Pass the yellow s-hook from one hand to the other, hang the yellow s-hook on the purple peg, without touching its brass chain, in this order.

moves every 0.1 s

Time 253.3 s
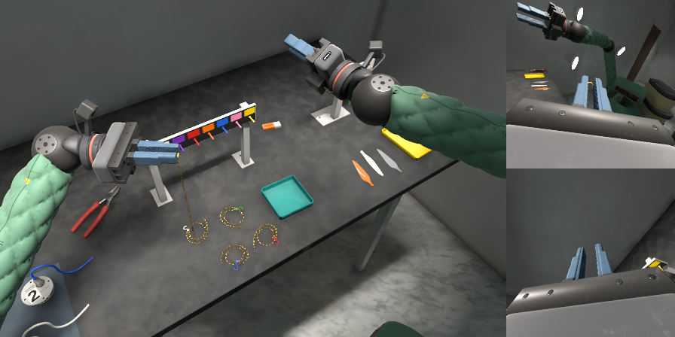C550 R515599413435496576539583539020e653610298 L463620355600497494494499400011e371686258

hold
hold
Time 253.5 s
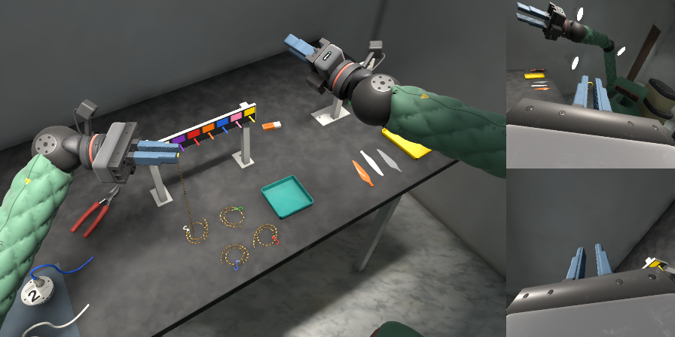C550 R515599413435496576539583539020e653610298 L463620355600497494494499400011e371686258

hold
hold
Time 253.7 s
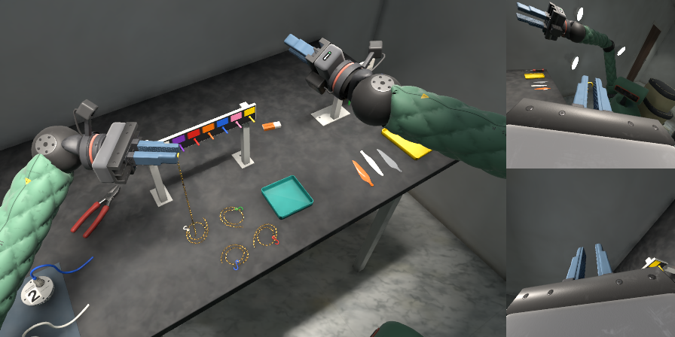C550 R515599413435496576539583539020e653610298 L463620355600497494494499400011e371686258

hold
hold
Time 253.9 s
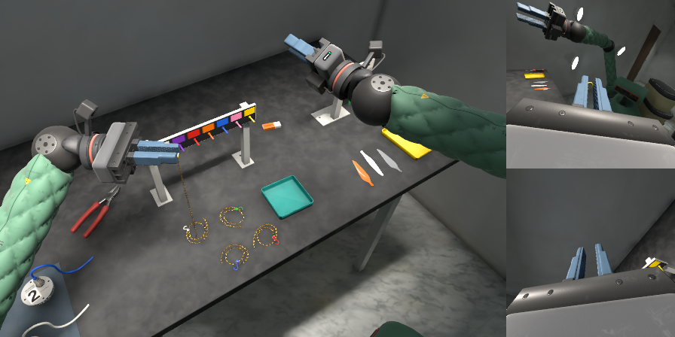C550 R515599413435496576539583539020e653610298 L463620355600497494494499400011e371686258

hold
hold
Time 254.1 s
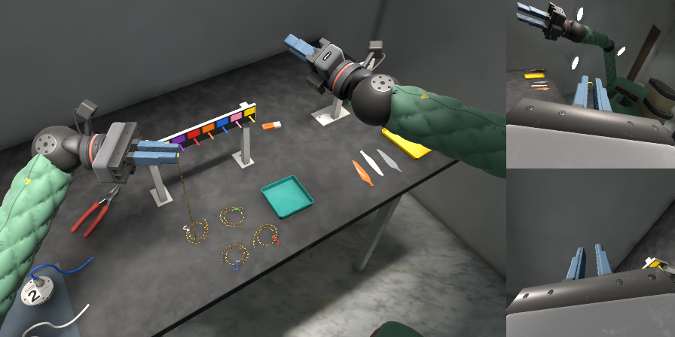C550 R515599413435496576539583539020e653610298 L463620355600497494494499400011e371686258

hold
hold
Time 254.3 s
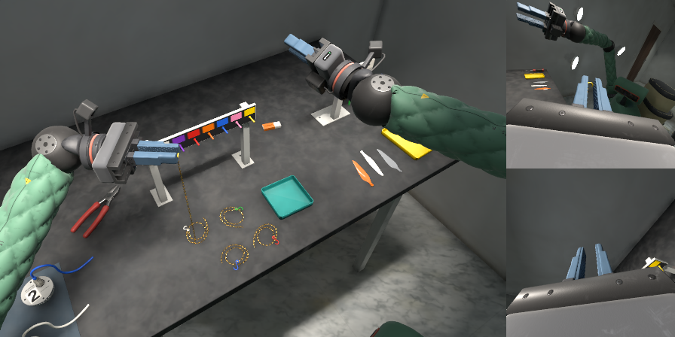C550 R515599413435496576539583539020e653610298 L463620355600497494494499400011e371686258

hold
hold
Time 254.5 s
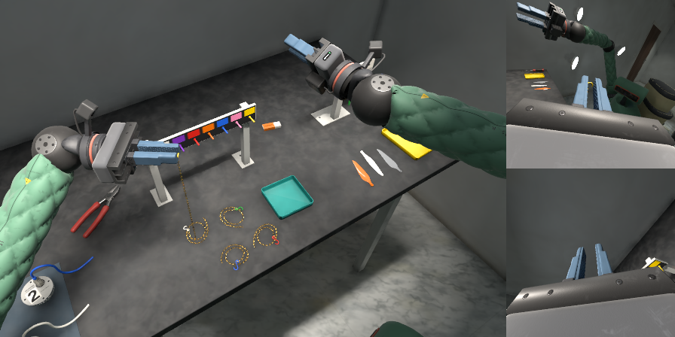C550 R515599413435496576539583539020e653610298 L463620355600497494494499400011e371686258

hold
hold
Le504492494
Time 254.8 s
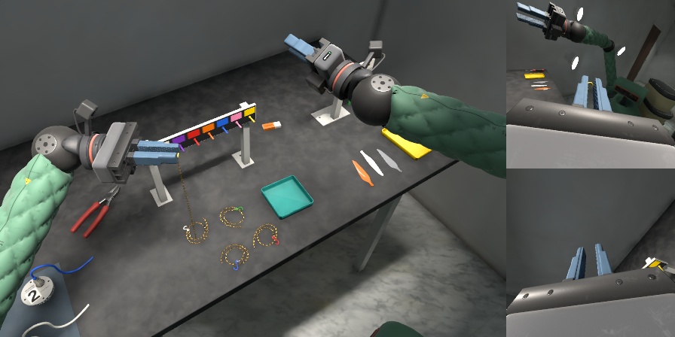C550 R515599413435496576539583539020e653610298 L463620355600497494494499400011e371686258

Le510482486
Le515475481
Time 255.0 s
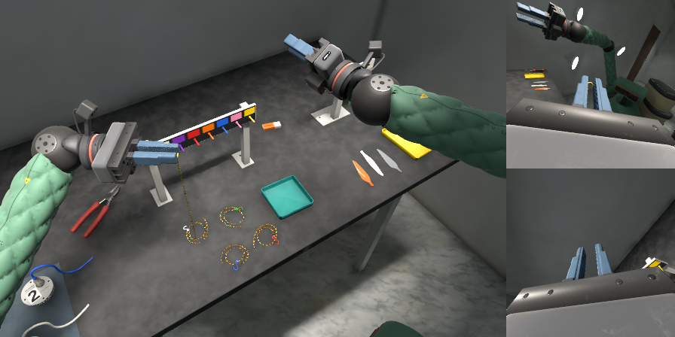C550 R514599413435496576539583539020e653610298 L463620356600497494494499400011e373682255

Le516474482
Le516475483
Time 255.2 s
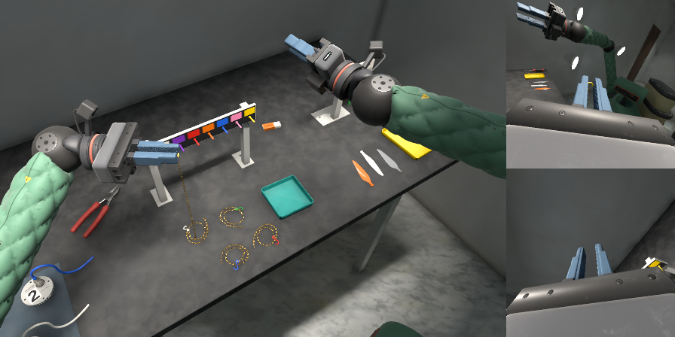C550 R515599413435495576539583539020e653610297 L463620355600497494494499400011e377676251

hold
Le504494498
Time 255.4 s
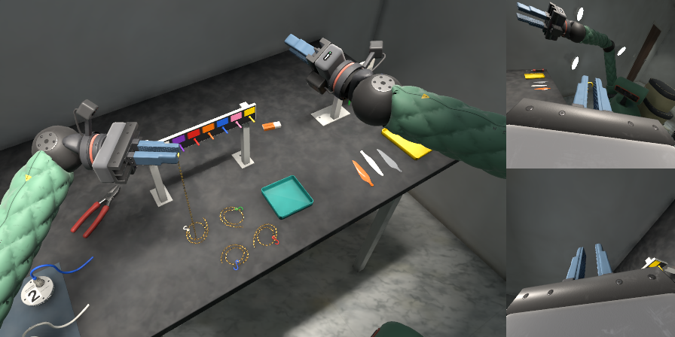C550 R515599413435495576539583539020e653610297 L464620355600497494494499400011e379673248

hold
hold
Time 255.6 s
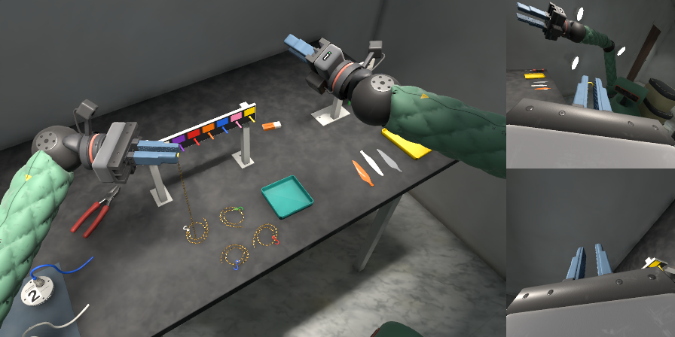C550 R515600413435496576539583539020e653610297 L463620356600497494494499400011e380672248

hold
R495497494502498498500
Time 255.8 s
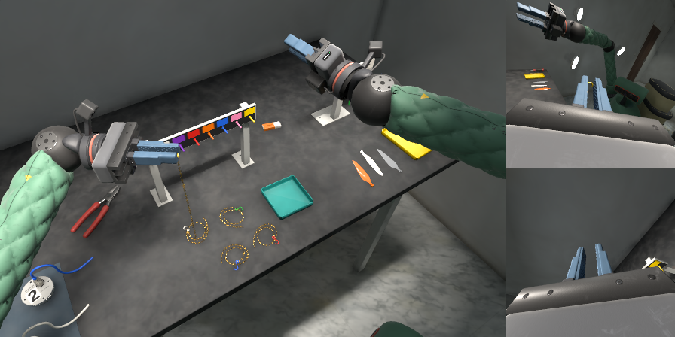C550 R515599413435496576539583539020e653610297 L463620356600497494494499400011e380672248

R487496487505494496500
R473495475509488491500
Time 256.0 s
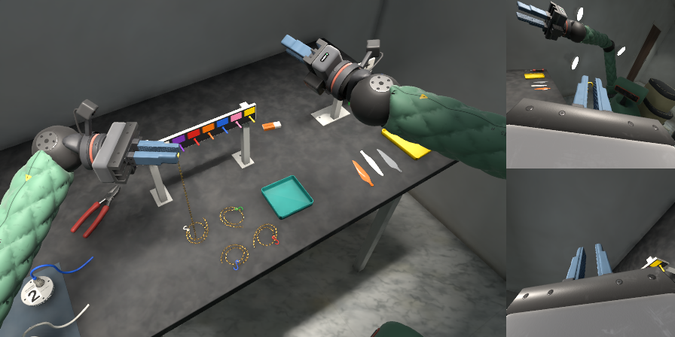C550 R512599411432495573540581543020e652610298 L463620355600497494494499400011e380672248

R462495465513483486500
R456497456516480483500
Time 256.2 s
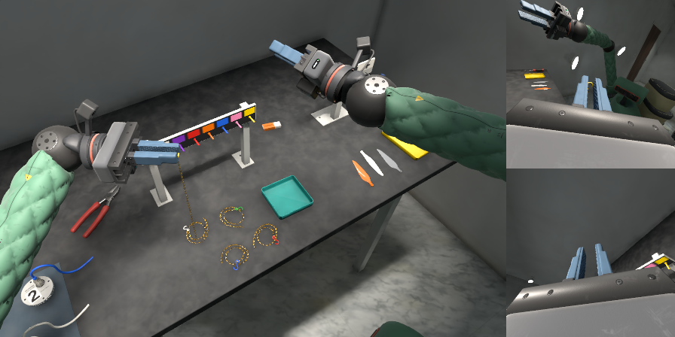C550 R505598404424496565542573554020e650610297 L464620356600497494494499400011e380672248

R455501452517479482500
R460507452516479482500
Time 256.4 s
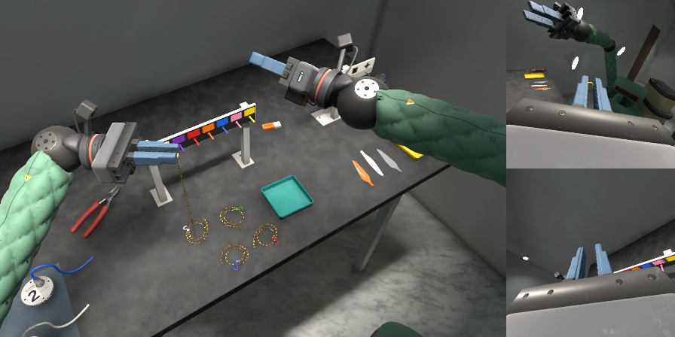C550 R495598395415499553541560568020e648609297 L463620355600497494494499400011e380672248

R464511451516479481500
R468516452516479480500
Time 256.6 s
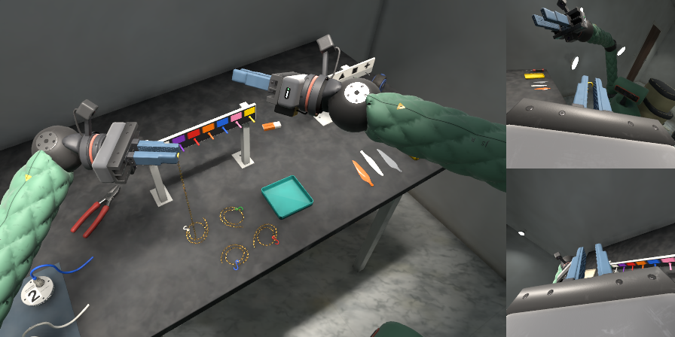C550 R489600387410503543539550578020e644607295 L463620356600497494494499400011e380672248

R473519454515480479500
R476525455514480479500e475490490
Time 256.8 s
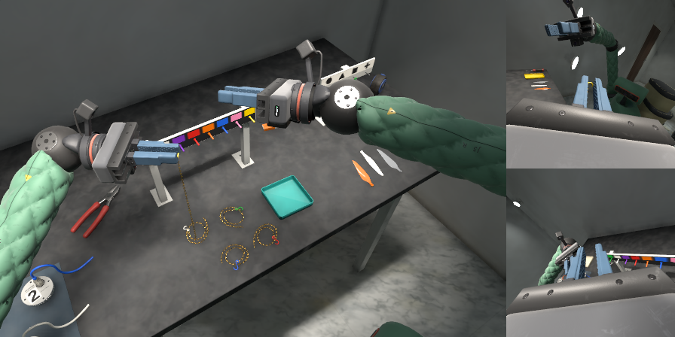C550 R481605376405515528531531590020e641605293 L463620356600497494494499400011e380672248

R478528457514481479500e477493495
R479531462514482479500e478498506
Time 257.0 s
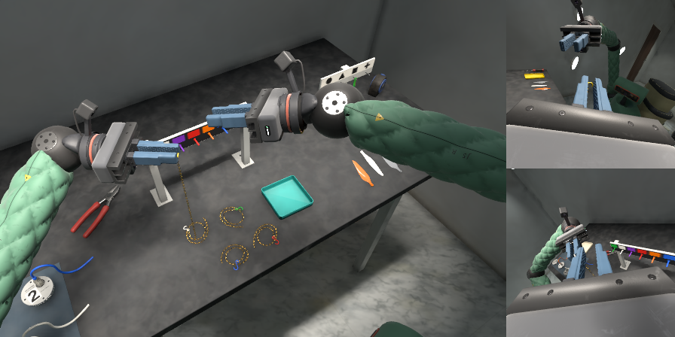C550 R477611366405527517522518596020e636604291 L463620355600497494494499400011e380672248

R480533467513484480500e478501514
R481527477509488485500e479501515
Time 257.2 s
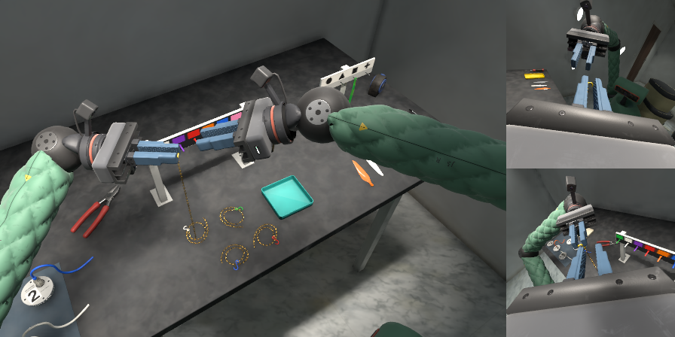C550 R472618360409539509512505599020e633604293 L463620355600497494494499400011e380672248

R485519487505493491500e482502515
R490511493502497495500e488503514
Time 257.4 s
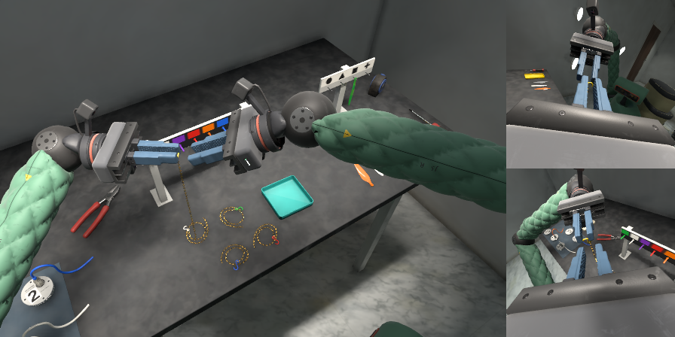C550 R469623357411546506507500600020e630604295 L463620356600497494494499400011e380672248

R496503497e494504513
R499499498e496503509
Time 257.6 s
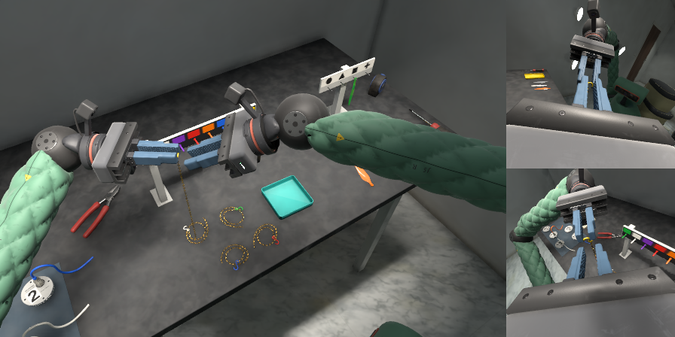C550 R467624356412547506506500600020e629605297 L463620356600497494494499400011e380672248

Re496501505
hold
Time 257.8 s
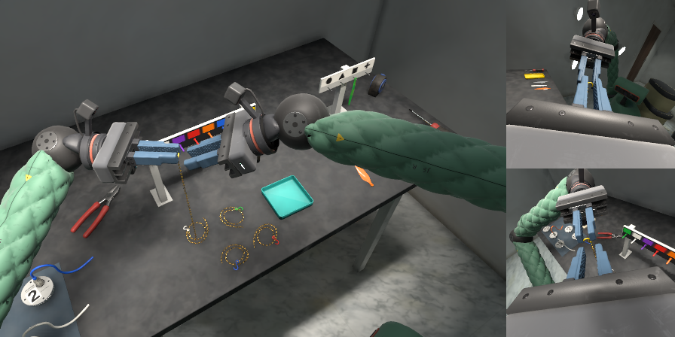C550 R467624356412547506506500600020e629605298 L463620356600497494494499400011e380672248

hold
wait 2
R501498498
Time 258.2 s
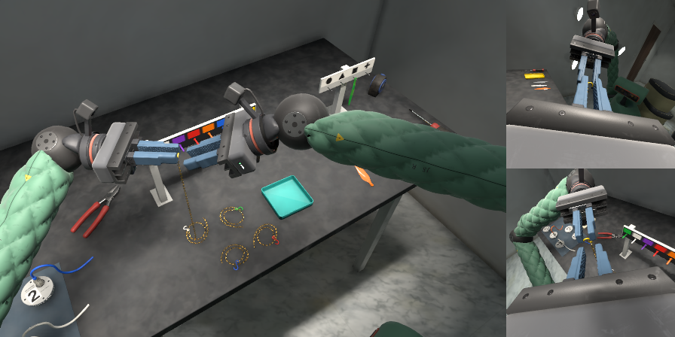C550 R467624356412547506506500600020e629605298 L463620355600497494494499400011e380672248

R502497498
hold
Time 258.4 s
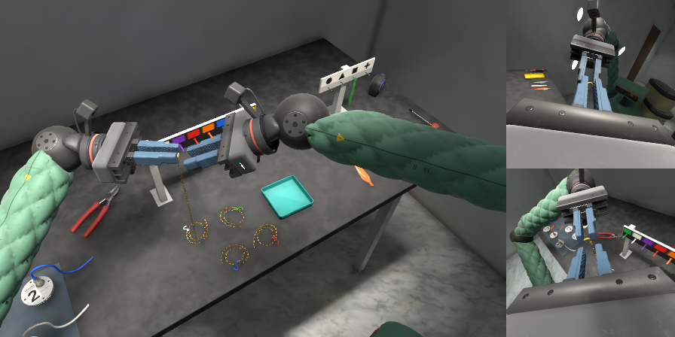C550 R467624356412547506506500600020e629605298 L463620356600497494494499400011e380672248

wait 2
R500499499
R498500500
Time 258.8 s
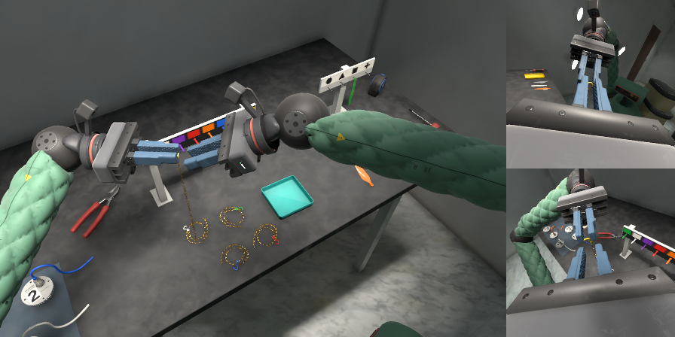C550 R467624356412547506506500600020e629605298 L463620356600497494494499400011e380672248

R495502500
R491504501
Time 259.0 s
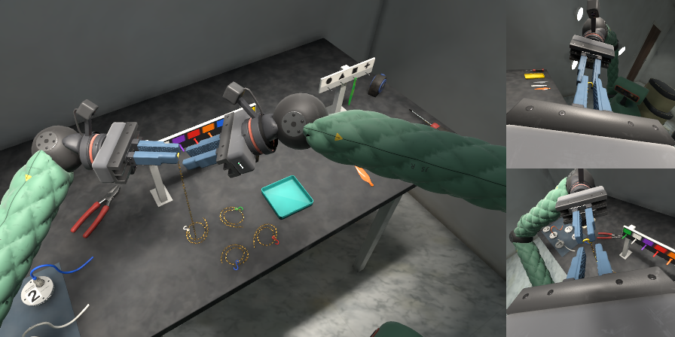C550 R466624357412547506506500600020e629605298 L463620356600497494494499400011e380672248

R490504500
R490504500
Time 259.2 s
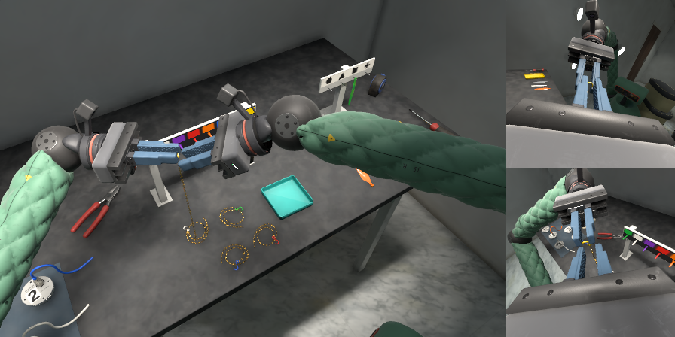C550 R465625357412547506506500600020e627605299 L463620356600497494494499400011e380672248

R494502499
R497501499
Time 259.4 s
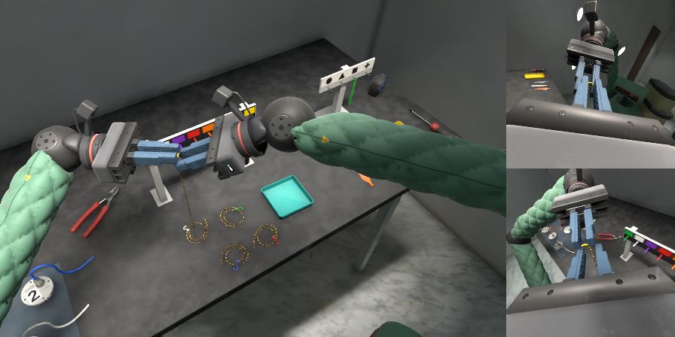C550 R462626357412547506506500600020e625605300 L463620356600497494494499400011e380672248

hold
R500499498
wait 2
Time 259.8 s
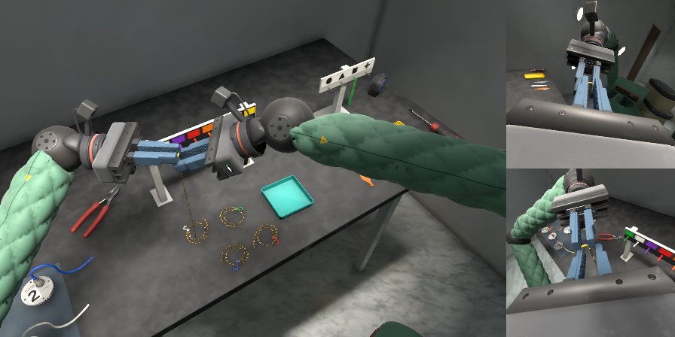C550 R462627357412547506506500600020e625605300 L463620356600497494494499400011e380672248

R501499499500500500497
hold
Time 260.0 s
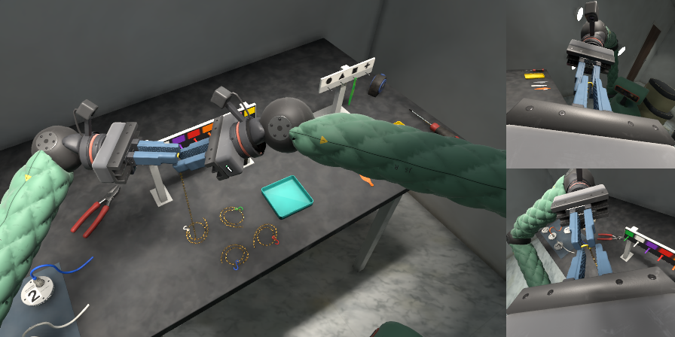C550 R462627357412547506506500600020e625605300 L463620355600497494494499400011e380672248

hold
R501498498500500500497
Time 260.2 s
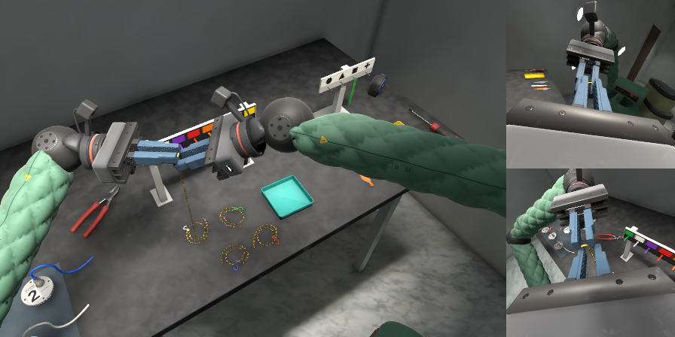C550 R462627357412547506506500600014e625605300 L463620356600497494494499400011e380672248

hold
R500499498500500500497
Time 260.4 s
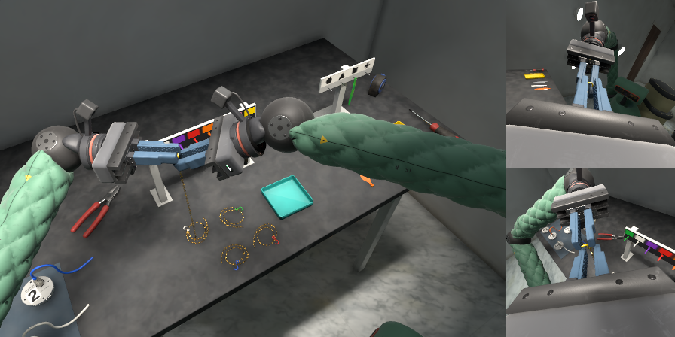C550 R462627357412547506506500600011e625605300 L463620355600497494494499400011e380672248

hold
R501499499501500501497
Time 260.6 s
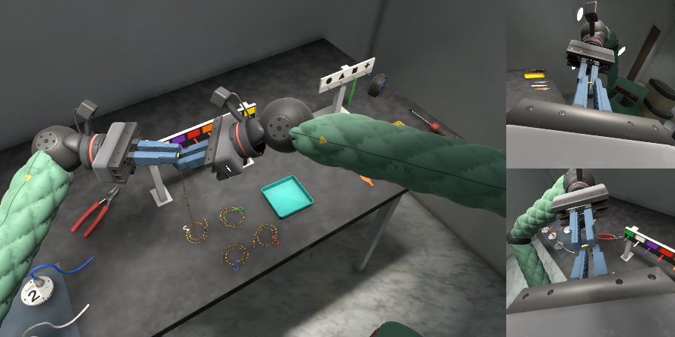C550 R462627357412547506506500600008e625605300 L463620355600497494494499400012e380672248

Re496500501
R501498499500500500500
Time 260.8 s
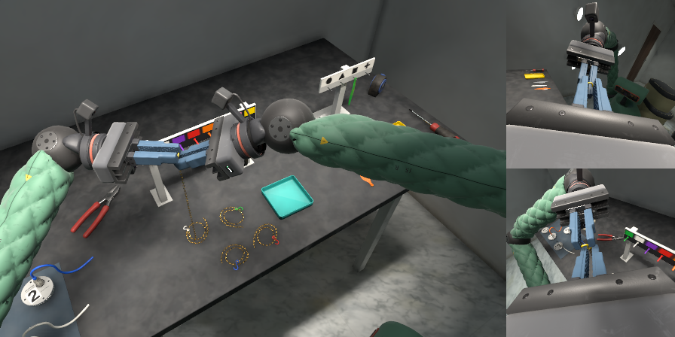C550 R462627357412547506506500600008e625605300 L464620356600497494494499400012e380672248

hold
R501498498500500500497
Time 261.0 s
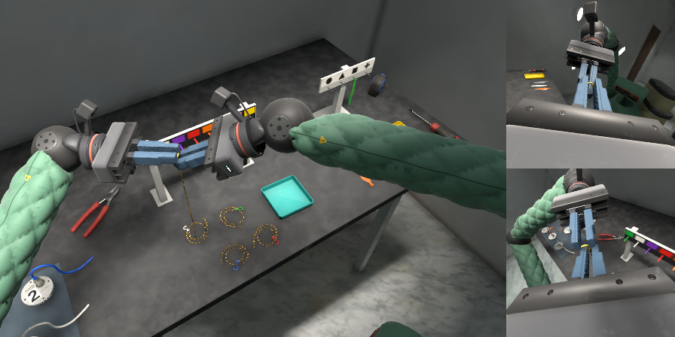C550 R462627357412547506506500600007e624605300 L463620355600497494494499400012e380672248

hold
hold
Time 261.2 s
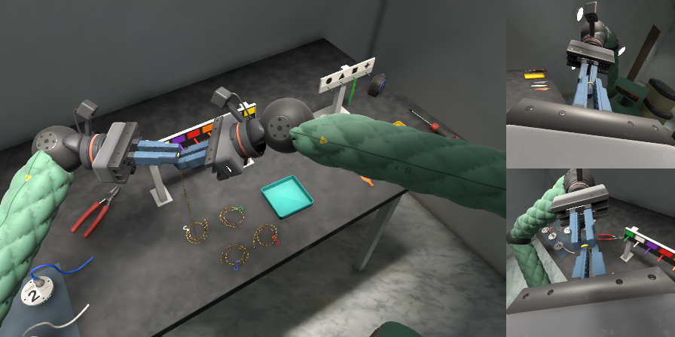C550 R462627357412547506506500600007e625605300 L464620355600497494494499400011e380672248

L500499499500500500515
L500499499
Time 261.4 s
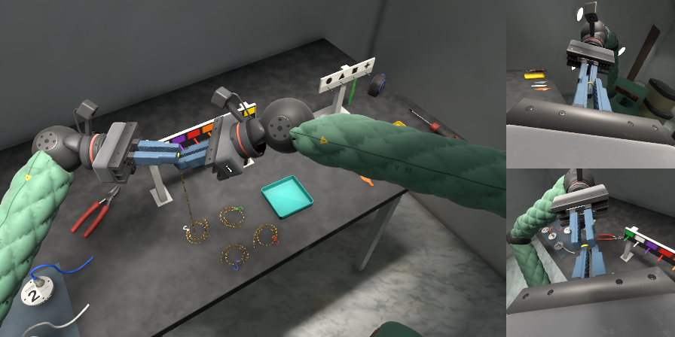C550 R462627357412547506506500600007e625605300 L463620356600496494493499400017e380672248

hold
R501499499
hold
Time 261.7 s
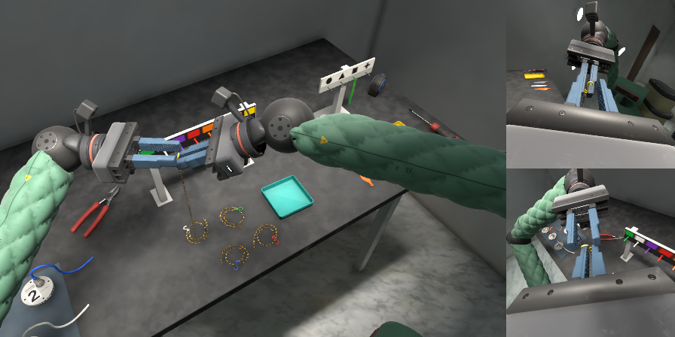C550 R462627357412547506506500600007e625605300 L463620356600496494494499400026e380672248

hold
hold
L499498498e495507505
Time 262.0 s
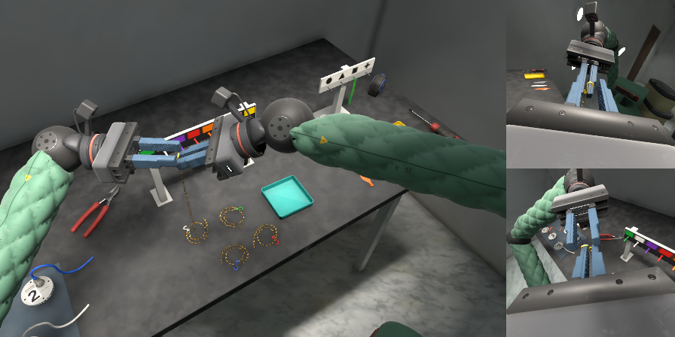C550 R462627357412547506506500600007e625605300 L463620356600496494494499400026e380672248

L497499498e491514508
L491499500e488519511
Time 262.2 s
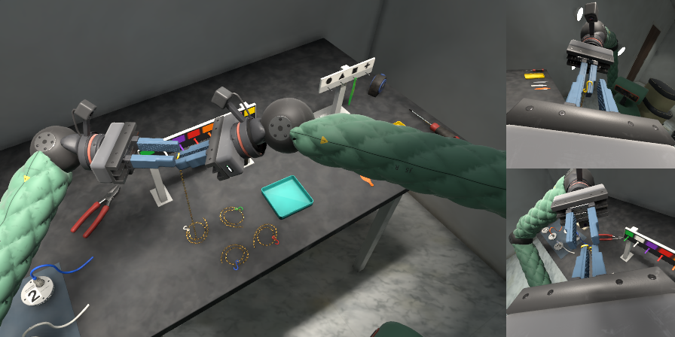C550 R462627357412547506506500600007e625605300 L462620355600496494493499400026e378674249

L485499501500499501500e492514507
R500498500500501500500 L480499503500497504500
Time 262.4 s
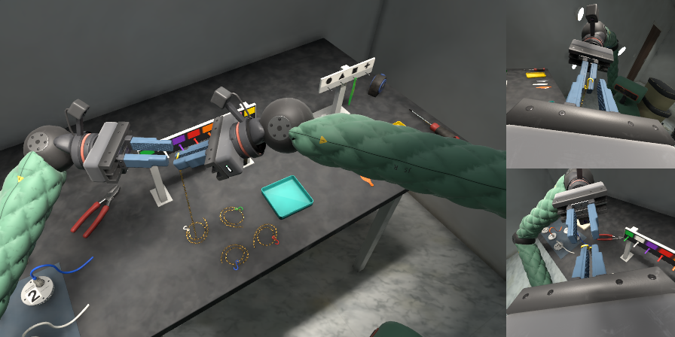C550 R462627357412547506506500600007e625605300 L458620356600497495494498400026e376677251

R501498502500503500500 L478499503499495506500
R501498507500506499500 L478500505498493509500e504495493
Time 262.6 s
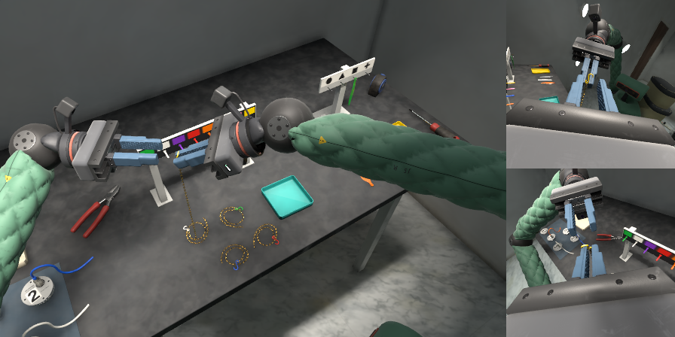C550 R462627358412547507508500600007e624605299 L455620357600501497497498400026e377676249

R500499513500509498500e484494488 L477500509498491512500e501498499
R498499519500512498500e479494487 L475501513498488514500e499500504
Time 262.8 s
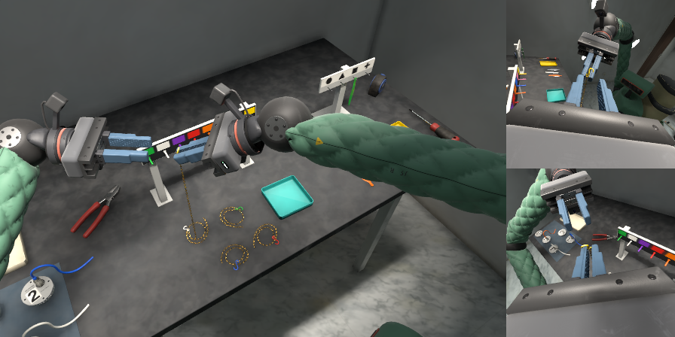C550 R462627362414548514516500599007e622603296 L449621359599511505506496400026e378676248

R498499525500514498500e476494487 L474502515497487516500e502495502
R498498529500516498500e472495488 L473501516497486517500e503492503
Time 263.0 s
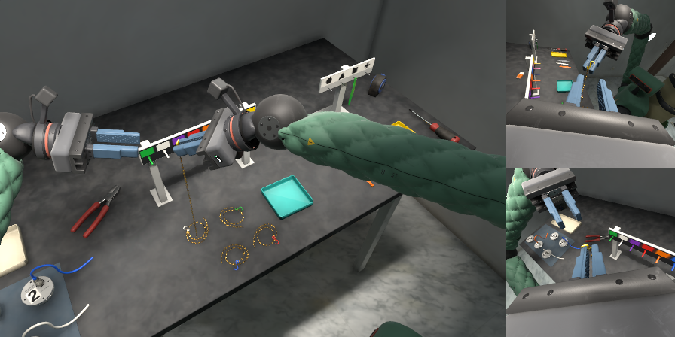C550 R461627367416550522526500597007e618602293 L443621363596523514516494401026e378675249

R498498533500517498500e469496491 L472500516497486517500e505487502
R498498535500517498500e467498493 L471501517497486517500e503490506
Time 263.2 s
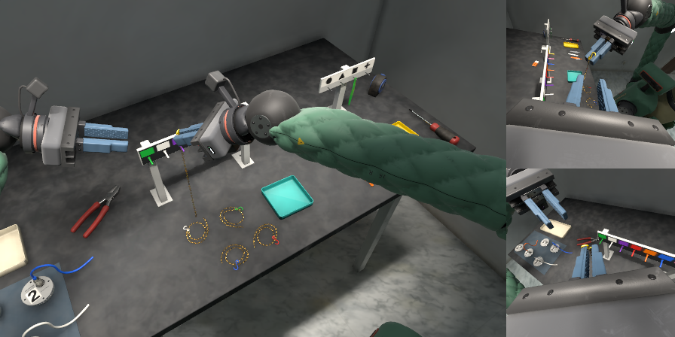C550 R460627375420551532537500593007e613601290 L437622366591534523526495404026e379672249

R497499535499517498500e464499495 L473501516497486516500e500494509
R498501532499517498500e462500492 L477501514498487515500e500496510
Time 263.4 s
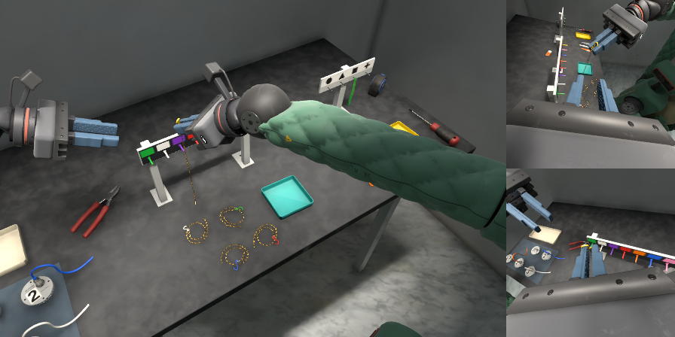C550 R459627382425553541548500588007e607601289 L431622370584545531536496407026e380670251

R498505528499517498500e461500490 L481500510498489514500e505489503
R499510522499517498500e463500489 L487499506499492511500e506489500
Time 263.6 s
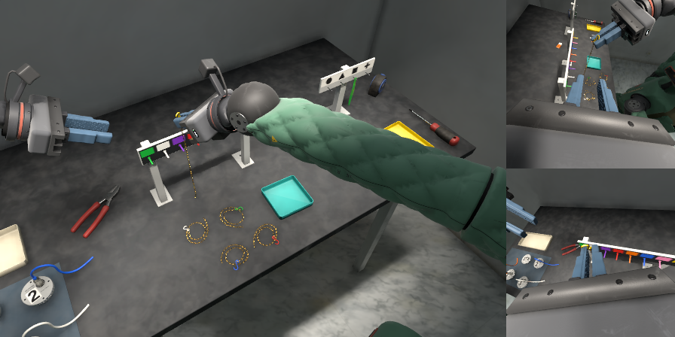C550 R458629388432554549558500581007e600601287 L427623372577553536543498410026e381668251

R500518517499517498500e469502495 L492499504499494508500e502494502
R500529511499517498500e476504500 L495500502499496504500e497503506
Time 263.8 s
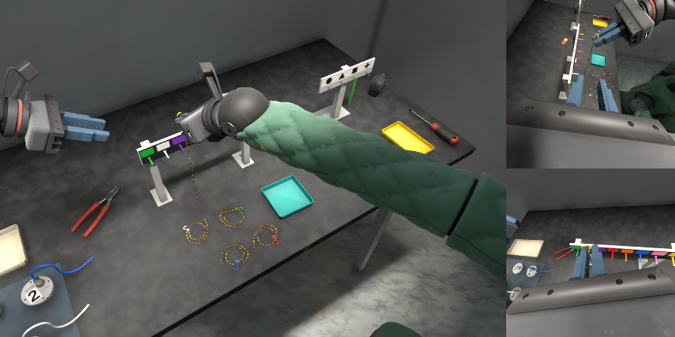C550 R458633391439556556567500574007e595601285 L425623373573557538547500412026e382666251

R501540507499517498500e480504504 L498499501500498502500e494508508
R501545502499515499500e482504504 L500499500500499501500e494508507
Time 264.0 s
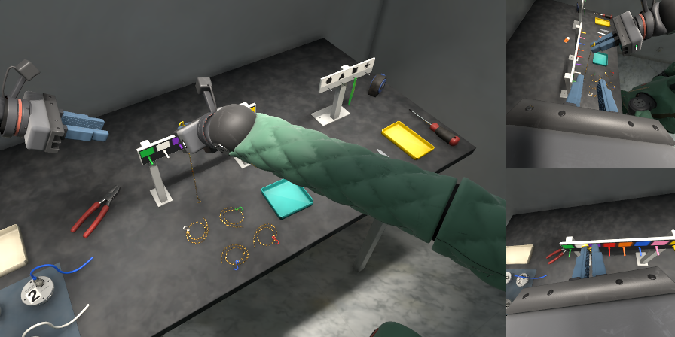C550 R458642393446557562575500566007e592601285 L425623373572557539547500412026e381667252

R501548499499514499500e482504505 Le496504504
R501548498499511499500e481505506
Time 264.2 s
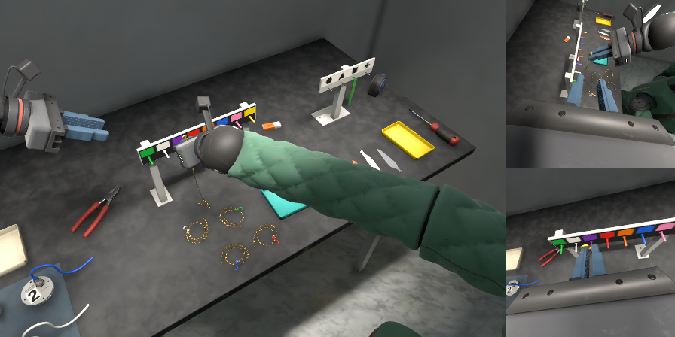C550 R458653393452558566581500558007e589602286 L425623373572558539548500412026e380668253

R501542498499508499500e482505507
R501536501500505500500e486506511
